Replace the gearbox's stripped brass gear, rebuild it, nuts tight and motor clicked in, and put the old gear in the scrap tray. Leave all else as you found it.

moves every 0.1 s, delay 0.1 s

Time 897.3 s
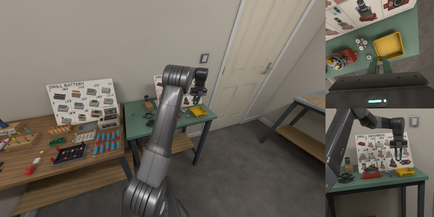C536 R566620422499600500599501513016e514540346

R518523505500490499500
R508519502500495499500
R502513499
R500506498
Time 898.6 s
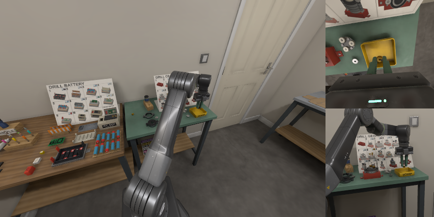C536 R573631424500600500597500526016e520547352

R500514499
R499519499
R499519499501500500500
R499517498
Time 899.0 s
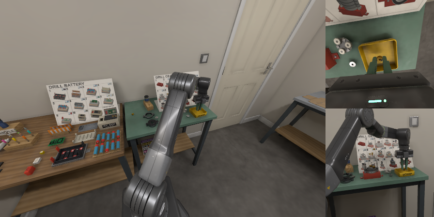C536 R573637424500600499597500526016e521549353

R500513498
R499507499
hold
hold
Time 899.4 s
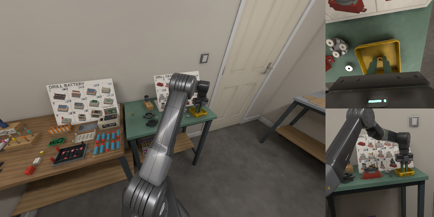C536 R573642424500600500597500526016e521550354

hold
R500499499500500500514
hold
hold
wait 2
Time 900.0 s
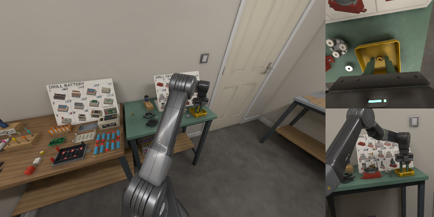C536 R573642424500600500597500526030e521550354

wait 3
R499489499
R499479499
R498469498
R494463498500500500504
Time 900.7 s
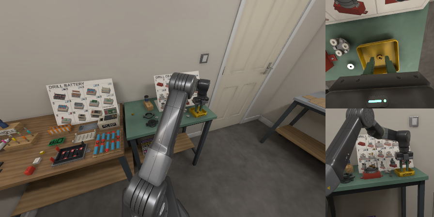C536 R573638424500600500597500526030e521549353

R482456499500502500500
R469455498500504500500
R454461498500505500500
R445471497500506500500
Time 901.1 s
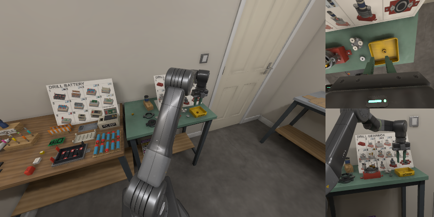C536 R566621424500600500597500523030e515542348

R439481497500506500500
R437487496500507500500
R435493496500507501500
R435497497500507501500
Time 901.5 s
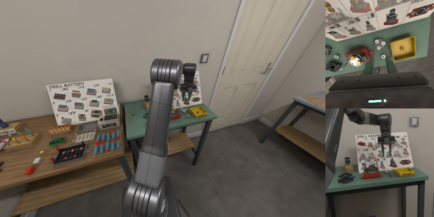C536 R541612423501600500599499514034e502532341

R436501497500507500500
R436503496500507500500
R435505496500507501500
R436508497500507501500
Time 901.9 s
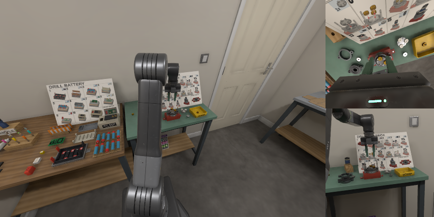C536 R514612422501600500600499504034e490527336

R436510497500507500500
R436511497500507500500
R437512496500507501500
R438514497500507501500
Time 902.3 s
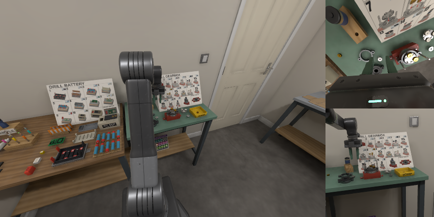C536 R487616421501600500600499493034e479526334

R438516497500507501500
R439518497500507501500
R442519497500506500500
R446520497500506500500
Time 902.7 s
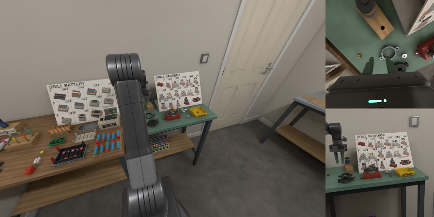C536 R460623420500600500598500482034e469528335

R456520497501505501500
R468520498501504501500
R482517498
R492513499
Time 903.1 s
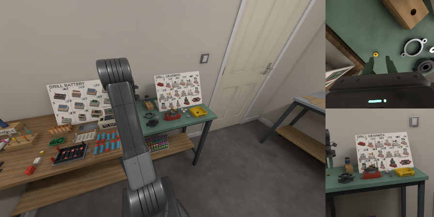C536 R441632419500600500597500475034e460532338

R499507499
hold
hold
hold
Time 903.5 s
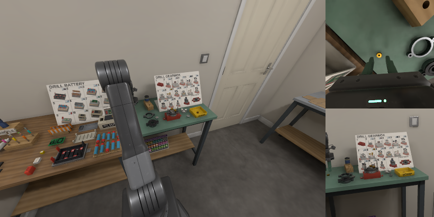C536 R439636419500600500597500475034e458534339

hold
hold
R502499500
hold
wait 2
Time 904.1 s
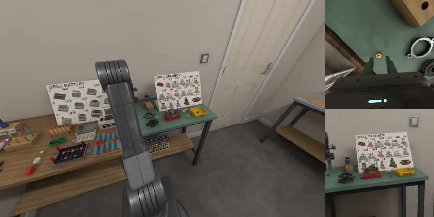C536 R439636419500600500597500475034e458534339

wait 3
R499507500
R498514500
R498517500
R499513499
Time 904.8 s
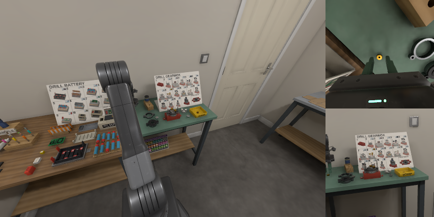C536 R439640419500600500597500475034e457535340

R500507499
hold
R501499499
R501499499500500500478
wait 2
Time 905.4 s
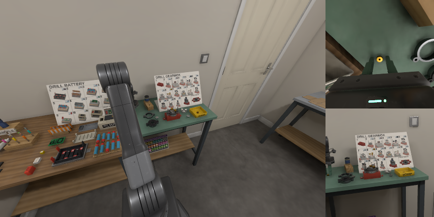C536 R439643419500600500597500475034e457536342

hold
hold
hold
R500499499500500500496
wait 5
R502490499
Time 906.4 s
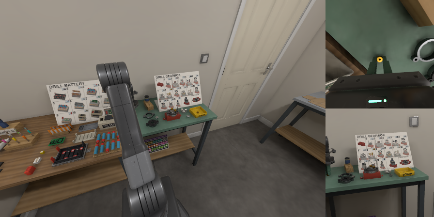C536 R438643419500600500597500475016e457536342

R505479499500501500500
R518468497500504500500
R532463494500506500500
R546463492500508500500
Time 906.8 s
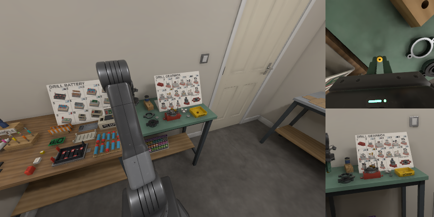C536 R442635419500600500596500472016e460533339

R554468491500510500500
R558473491500511500500
R560475490500512500500
R561478490499512499500
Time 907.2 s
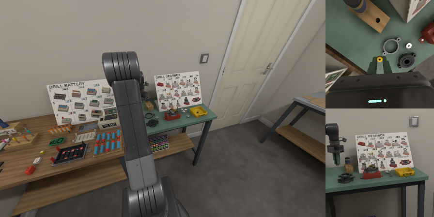C536 R463621416500600500591501459016e471526331

R561480490499512499500
R562483490500512499500
R562485490500512500500
R558487490500511500500
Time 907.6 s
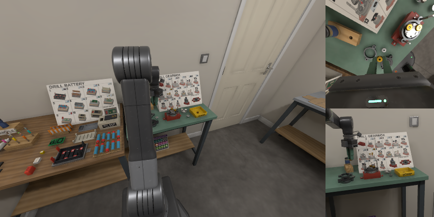C536 R489613412500600500583500444016e481522325

R552491491500510499500
R542495492500508499500
R531500494500506499500
R518505496
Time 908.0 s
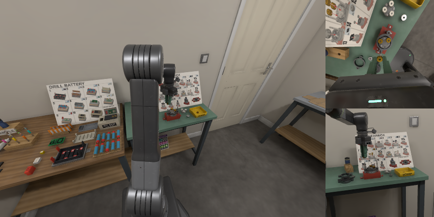C536 R511609408500600500573500432016e489521324

R507508498500501500500
R501505499500501500500
hold
hold
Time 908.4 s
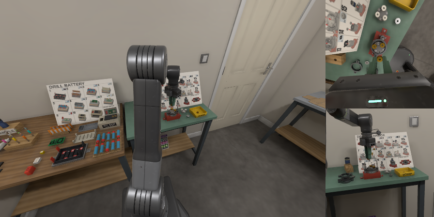C536 R517612408500600500571500430016e491521325

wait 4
R499499498
hold
hold
hold
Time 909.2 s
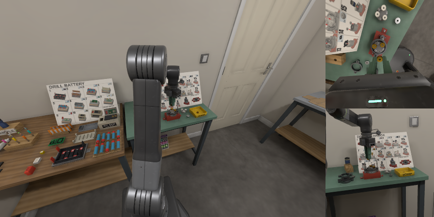C536 R516612407500600500571500429016e490521324

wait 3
R500509499
R500518499
R500523499
R499523499
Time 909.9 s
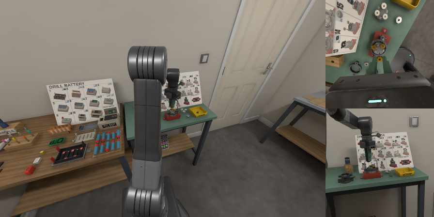C536 R516617408500600500571500429016e491522326

R499518499
R499512499
R500508499
R500507499
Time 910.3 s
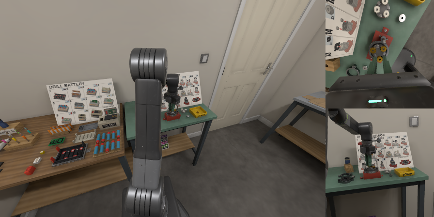C536 R516624408500600500571500429016e491523329

R500504499
hold
hold
R500500498500499500510
R500500498500499500509
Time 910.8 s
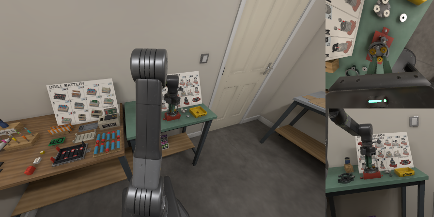C536 R516626408500600500571500429016e491524330

hold
R499499499
hold
hold
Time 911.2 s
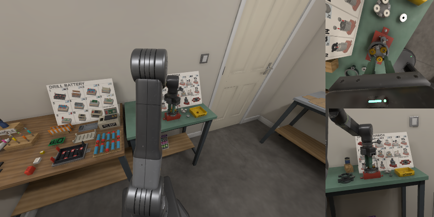C536 R516626407500600500571500430025e491524330

hold
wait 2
R500491499
R500482499
R500474499
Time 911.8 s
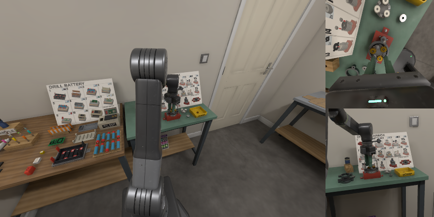C536 R516624407500600500572500430025e491524329

R499473499
R495477499500497500500
R489482501500492500540
R476488503500483500540
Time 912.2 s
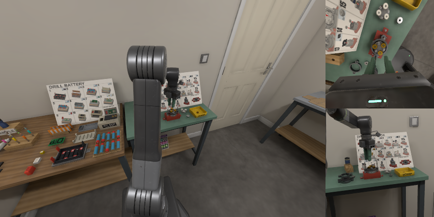C536 R515614408500600500574500432025e490522325

R463493505500474500540
R451499506500465500540
R445505508500460500540
R443513508500458500540
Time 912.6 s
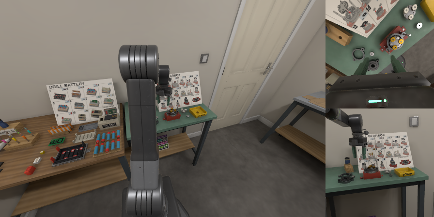C536 R498612410500600500595500469075e485521324

R445520508500460500528
R454528506500466501500
R465533505501474501500
R478533503501483501500
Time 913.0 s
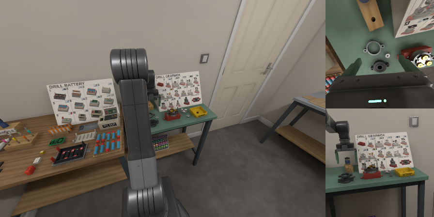C536 R477622414500600499597500523110e477524329

R488530500500491500500
R495523499500497500500
R499515499
R500507499
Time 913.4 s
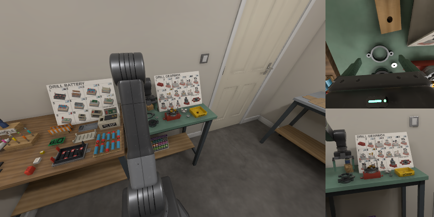C536 R472634414500600500594500535110e473527334

hold
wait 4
R501499500
hold
hold
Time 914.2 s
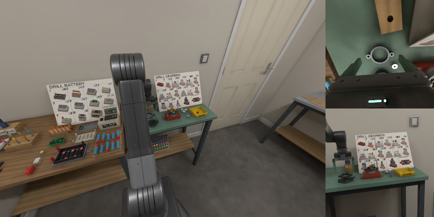C536 R472635415500600500594500534110e473528335

hold
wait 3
R500505499500499500500
R500510499
R500515499
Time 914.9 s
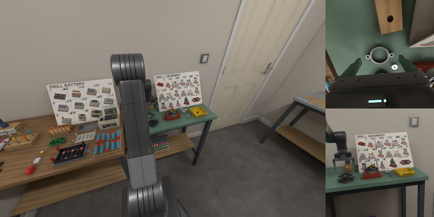C536 R472636415500600500594500535110e473528336

R500515499
R500513499
R500509499
R500504499
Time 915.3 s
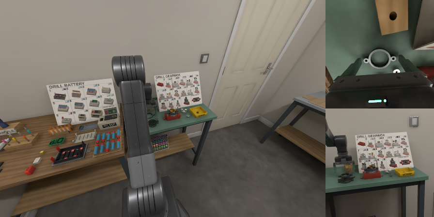C536 R472642415500600500594500535110e472530339

R500501499
hold
R500499499500500500460
R500499499500500500460
R500499499501500500460
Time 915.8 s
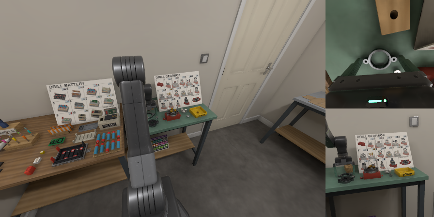C536 R472643414500600500594500535110e472531339

R500499500501500500460
R500499499500500500490
R500499499500500500490
R500499499500500500490
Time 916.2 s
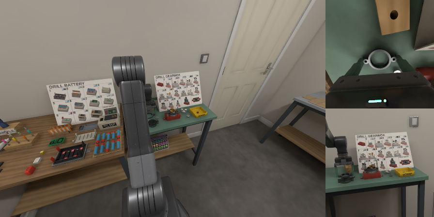C536 R472643414500600500594500535096e472530339

hold
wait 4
R501490499
R502480499
R509467499
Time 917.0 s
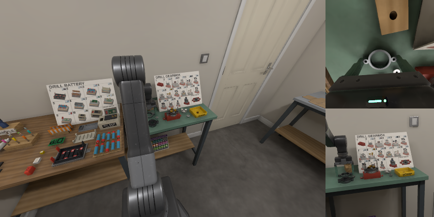C536 R473641414500600500594500535096e472530338

R518460498
R528458497
R535461496
R540465496
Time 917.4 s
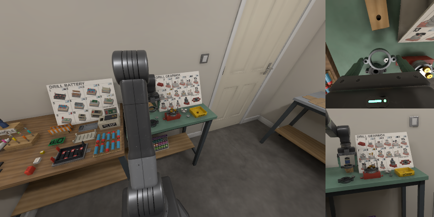C536 R481625414500600500594500535096e477525332

R543468496500501500500
R545471495
R546474495
R545478496
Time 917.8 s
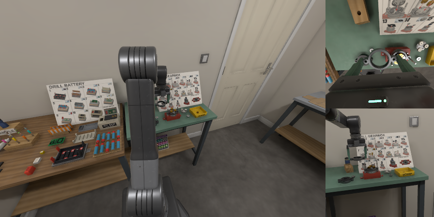C536 R500612412500600500594500534096e484522327

R543482496
R536489496
R527496496
R515503498
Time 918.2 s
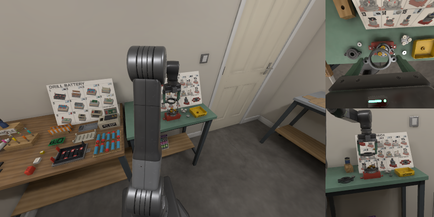C536 R517606411500600500594500534096e490522326

R505507499
R500505499
hold
hold
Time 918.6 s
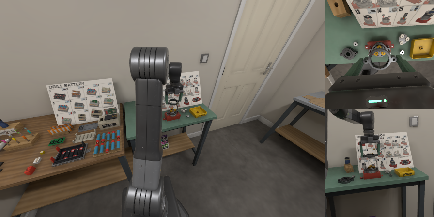C536 R519608411500600500594500534096e492522327

hold
hold
hold
R499499498
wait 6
R499505499
R499512499
R499515499
